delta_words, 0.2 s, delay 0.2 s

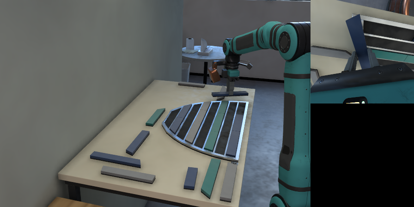R 370 583 1619, 0 100 0, 9 0 -100, 32. Camera 1449, 0 37 93, 100 1 0

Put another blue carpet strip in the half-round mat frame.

R right 28 down 5 near 67 ccw 48 close 10
